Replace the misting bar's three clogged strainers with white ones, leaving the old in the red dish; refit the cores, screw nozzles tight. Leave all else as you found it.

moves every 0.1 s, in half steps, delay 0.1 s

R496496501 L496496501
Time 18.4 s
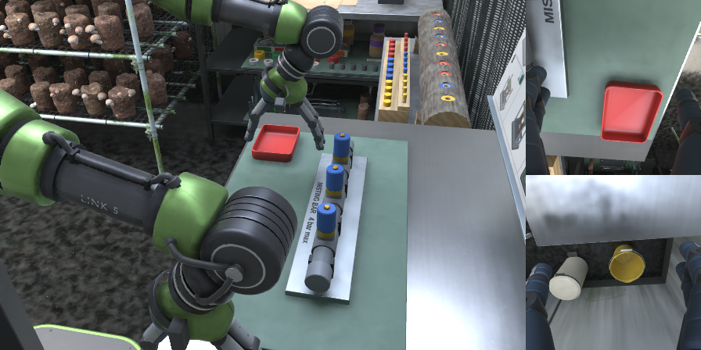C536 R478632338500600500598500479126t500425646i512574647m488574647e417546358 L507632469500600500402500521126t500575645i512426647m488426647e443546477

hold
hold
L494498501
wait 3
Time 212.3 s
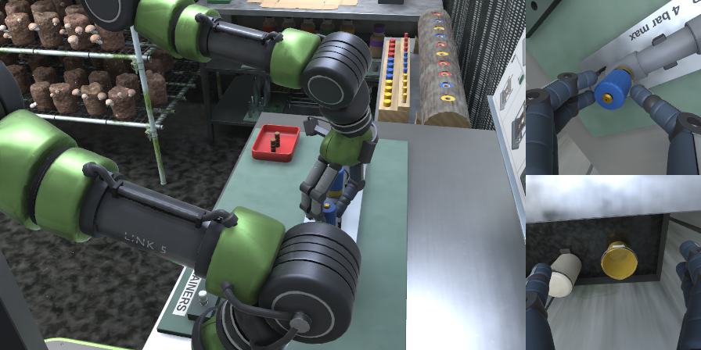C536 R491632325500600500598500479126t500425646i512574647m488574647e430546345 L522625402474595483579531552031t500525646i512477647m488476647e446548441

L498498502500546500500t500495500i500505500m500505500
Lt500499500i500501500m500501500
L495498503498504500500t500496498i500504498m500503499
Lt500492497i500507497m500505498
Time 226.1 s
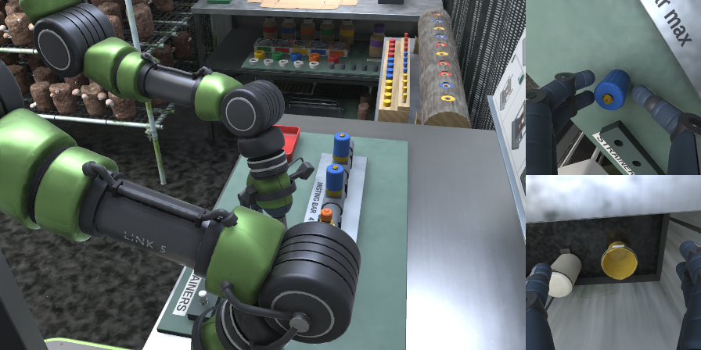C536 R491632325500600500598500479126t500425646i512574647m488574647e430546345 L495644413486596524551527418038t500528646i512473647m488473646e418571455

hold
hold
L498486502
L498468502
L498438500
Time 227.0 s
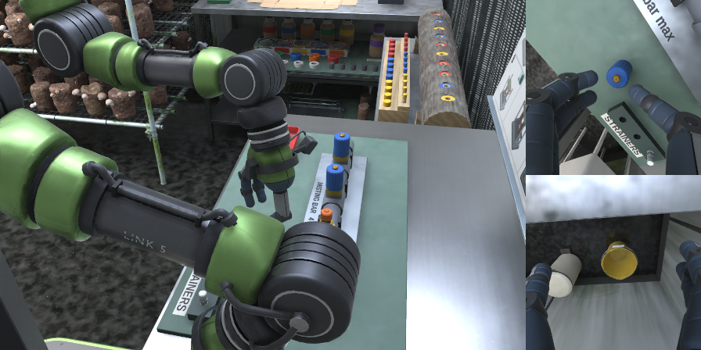C536 R491632325500600500598500479126t500425646i512574647m488574647e430546345 L497629412487596523551527418030t500524646i512477647m488476647e418571455

L585432464476498488500t500493498i500505499m500506498
L599460458471498483500t500499500i500501500m500502500
L596480460473498483500
L577492467480500486500
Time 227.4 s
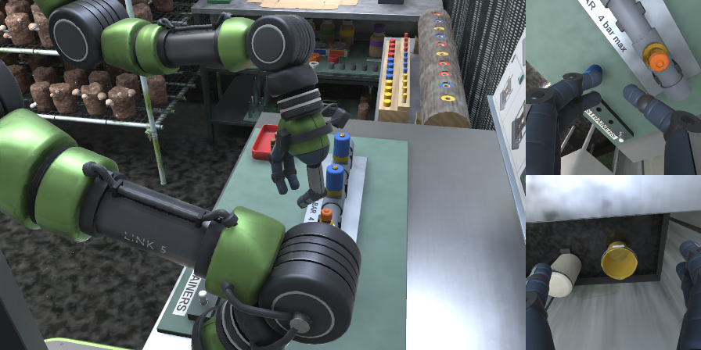C536 R491632325500600500598500479126t500425646i512574647m488574647e430546345 L512618405493599511553513416022t500519645i512480646m488480646e427567452

L553496477485500491500
L528498489t500501500
hold
hold
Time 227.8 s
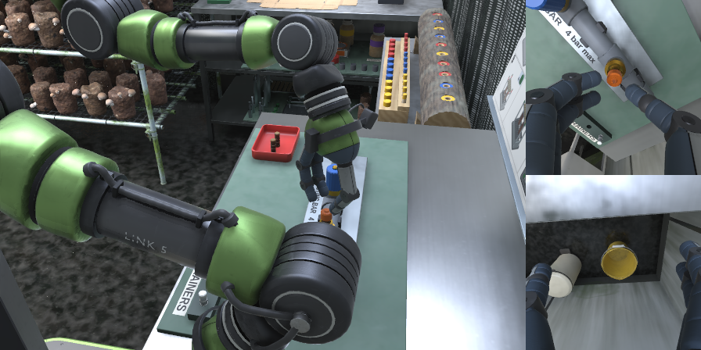C536 R491632325500600500598500479126t500425646i512574647m488574647e430546345 L521618401497600503553504415024t500521646i512479647m488480647e433562451

hold
L496510501
L498522502
L498532502
L498532502t500496500i500504500m500504500
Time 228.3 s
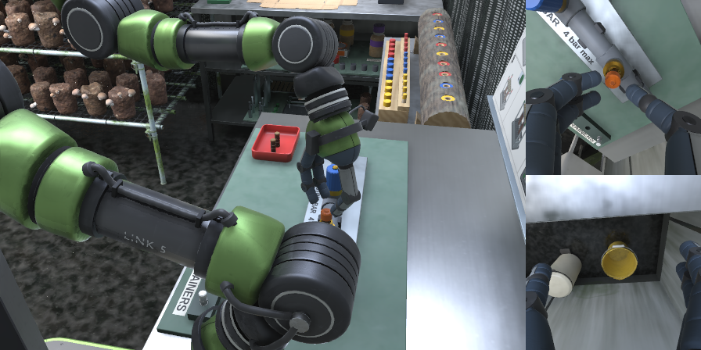C536 R491632325500600500598500479126t500425646i512574647m488574647e430546345 L521619401498600503553504415025t500522646i512479647m488480647e434562451

L498522502t500495500i500505500m500505500
L498510502500502498500t500495500i500505500m500505500
Lt500495500i500505500m500505500
L496498501500500500500t500495500i500505500m500505500
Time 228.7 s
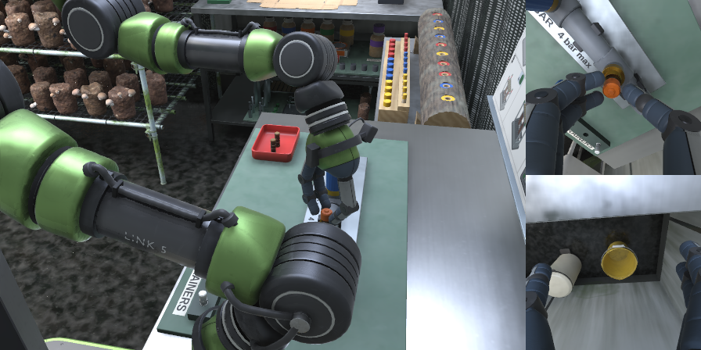C536 R491632325500600500598500479126t500425646i512574647m488574647e430546345 L521624401498600503553504415017t500517646i512483647m488484647e434562451

Lt500497499i500502499m500502499
Lt500496498i500503498m500503498
hold
Lt500495498i500504499m500504499
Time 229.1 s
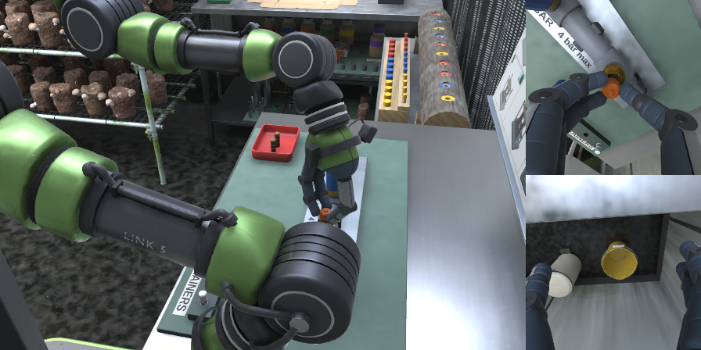C536 R491632325500600500598500479126t500425646i512574647m488574647e430546345 L521624401498600503553504415011t500514645i512486646m488486646e434562451

Lt500496499
hold
L498494502
L498484502
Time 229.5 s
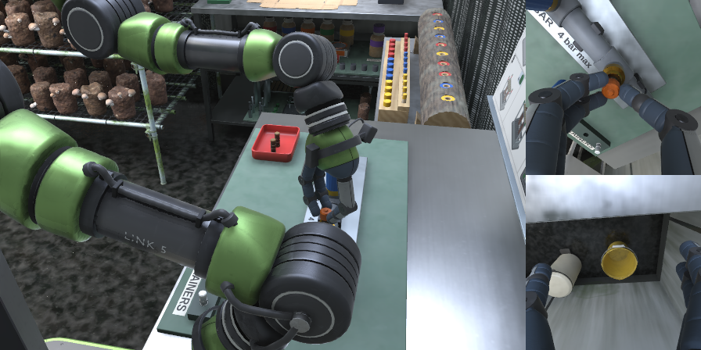C536 R491632325500600500598500479126t500425646i512574647m488574647e430546345 L521624401498600503553504415010t500514645i512487646m488487646e434562451

L495478507
L489476514
L476480532
L460484554
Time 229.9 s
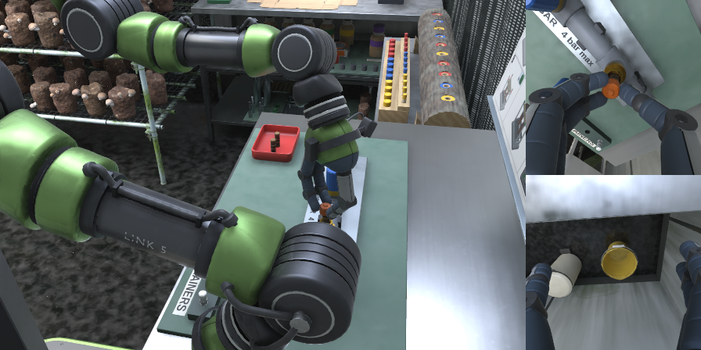C536 R491632325500600500598500479126t500425646i512574647m488574647e430546345 L521621402498600503553504415010t500514645i512487646m488487646e433563451

L444490576
L433494592
L428504599
L426516599
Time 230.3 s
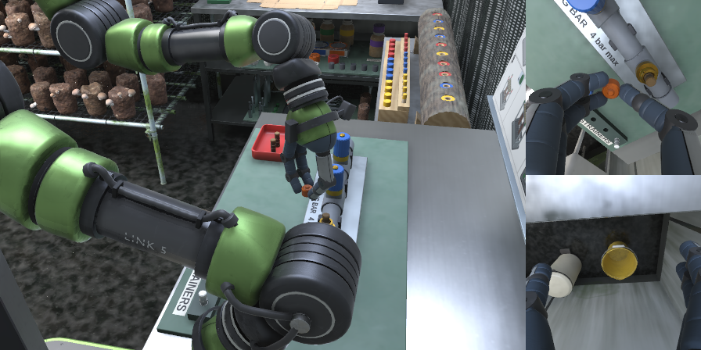C536 R491632325500600500598500479126t500425646i512574647m488574647e430546345 L513619412498600503553503415010t500514645i512487646m488487646e424570458

L434536588
L447556570
L465578547
L479598525
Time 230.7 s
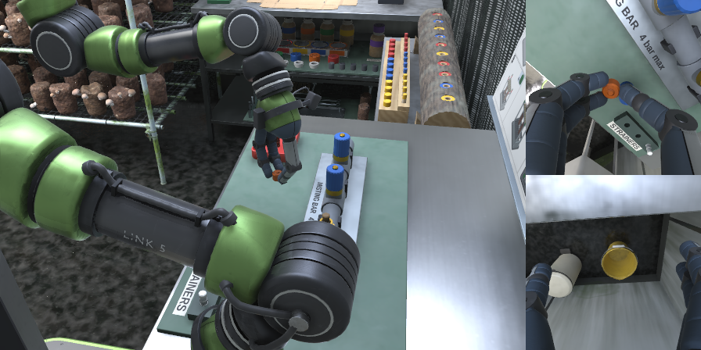C536 R491632325500600500598500479126t500425646i512574647m488574647e430546345 L502624428498600503553503415010t500514645i512487646m488487646e410576466

L490602510
L495590503
L498568502
L498546502
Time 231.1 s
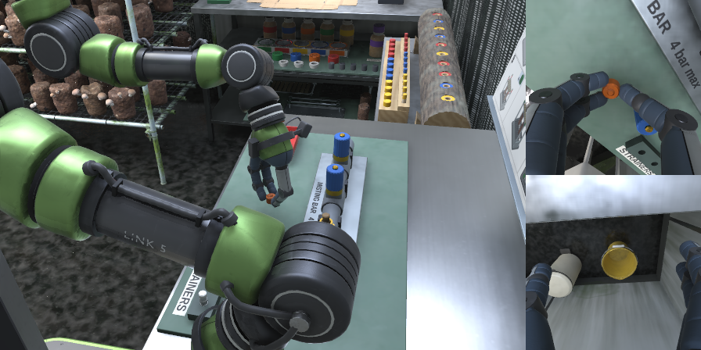C536 R491632325500600500598500479126t500425646i512574647m488574647e430546345 L499641431497600503553504415010t500514645i512487646m488487646e408577467

L498526502t500498500i500502500m500502500
Lt500501500i500501500m500501500
Lt500501500i500498500m500498500
Lt500503500i500497500m500497500
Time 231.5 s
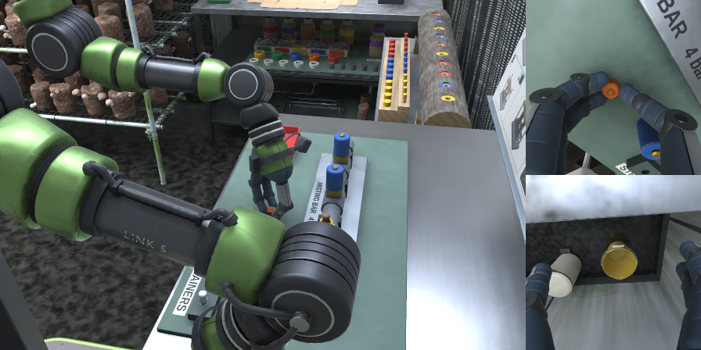C536 R491632325500600500598500479126t500425646i512574647m488574647e430546345 L499647431498600503553504415011t500514645i512486647m488487647e408576467

Lt500504500i500496500m500496500
L498500500500502500500t500507500i500495500m500494500
Lt500507500
Lt500507501m500497500
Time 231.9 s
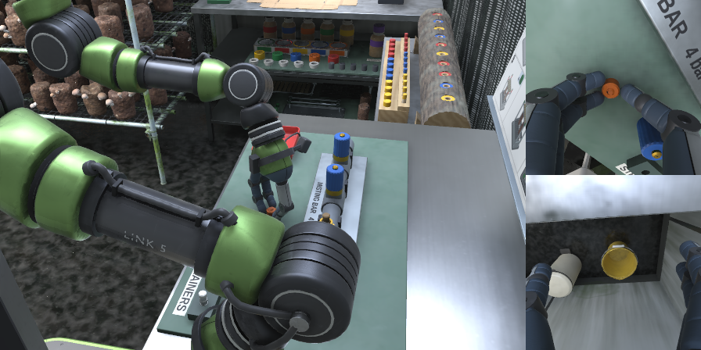C536 R491632325500600500598500479126t500425646i512574647m488574647e430546345 L499647431498600503553504415018t500517645i512482647m488483647e408577467

L498496500t500506501
L498486500i500499500
L498472500
L500444500t500499500
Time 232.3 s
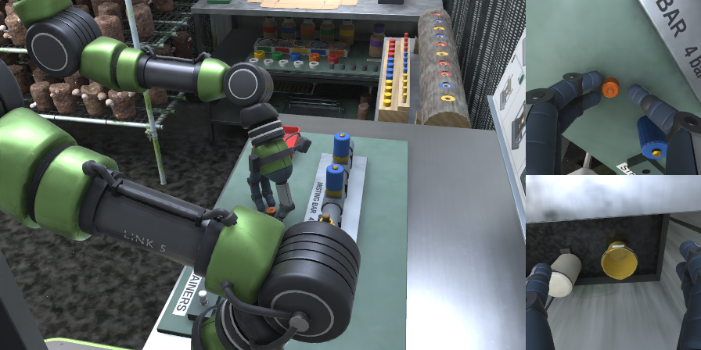C536 R491632325500600500598500479126t500425646i512574647m488574647e430546345 L499647431498600503552504415027t500524646i512480647m488480647e408577467

L500416498t500497500
L508396487
L517390473t500496500i500503500m500503500
L533402449t500497499i500503499m500503499
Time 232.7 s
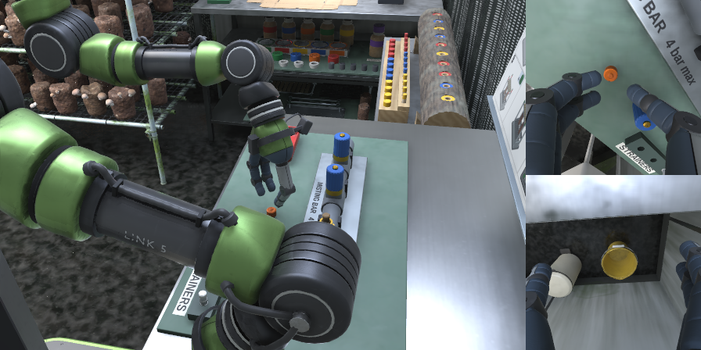C536 R491632325500600500598500479126t500425646i512574647m488574647e430546345 L500635430498600503552504415025t500522646i512480647m488480647e408577467

L547422429t500496499i500505499m500504499
L559450409502498500500t500498500i500501500m500501500
L564472400t500496499i500502499m500503499
L564488400t500500501i500501500m500500501
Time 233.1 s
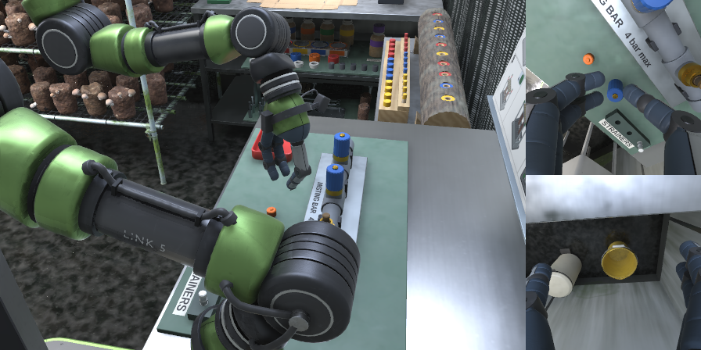C536 R491632325500600500598500479126t500425646i512574647m488574647e430546345 L506621422498600503552504415019t500519645i512483646m488483646e418573462

L559496409500500500500i500499500
L543498430500500500500i500499501
L528498454m500499500
L512498476
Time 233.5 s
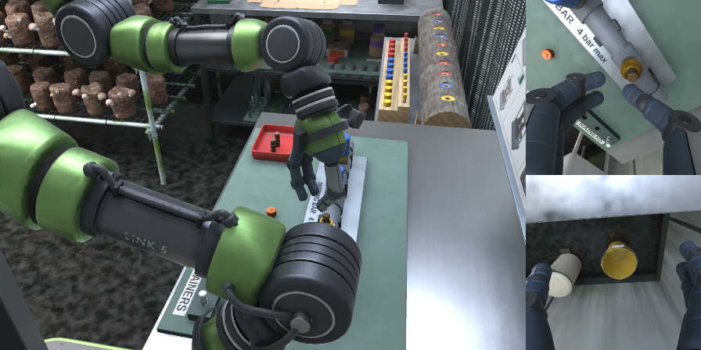C536 R491632325500600500598500479126t500425646i512574647m488574647e430546345 L518620404497600505553505415018t500518646i512483646m488483647e431565452

hold
hold
hold
L500510502
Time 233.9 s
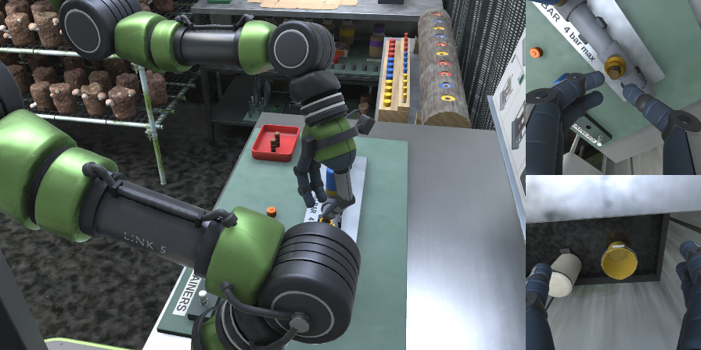C536 R491632325500600500598500479126t500425646i512574647m488574647e430546345 L519620400497600504553505415019t500519646i512483647m488482647e433562450

L500524502
L498534502
L497534504t500495500i500505500m500504500
L497524504t500494500m500505500
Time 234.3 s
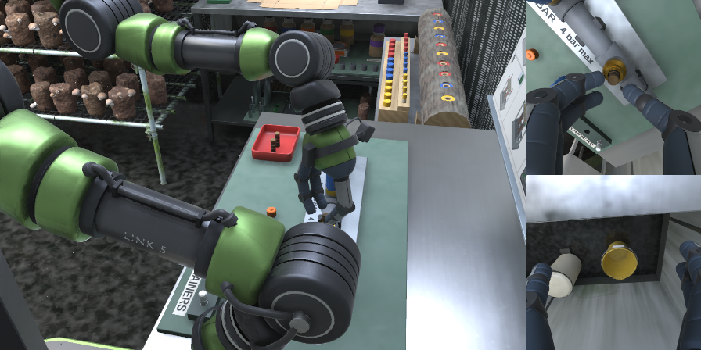C536 R491632325500600500598500479126t500425646i512574647m488574647e430546345 L520624400497600504553505415019t500518646i512483647m488482647e433562450

L498510502500502500500t500494500i500505500m500505500
Lt500496500i500505500m500505500
L498498502500500500500t500496498i500503499m500503499
Lt500494497i500505498m500504498
